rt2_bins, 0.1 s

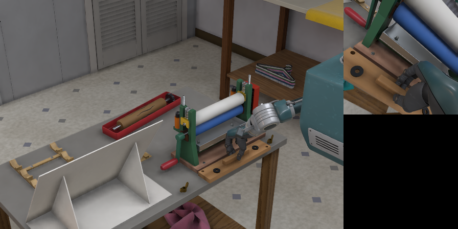R 506 -138 32, 0 0 -100, 100 -2 0, 12, tips 15 33 124, 23 60 125, 6 60 125, -10 42 57, -21 38 54. Base. Camera -491 1057 1116, 64 -57 -51, -67 -74 -1

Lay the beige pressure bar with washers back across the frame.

0 128 128 138 128 128 128 255 128 128 128 128 128 128 128 128 128 128 128 128 128 128 128 128 128 128
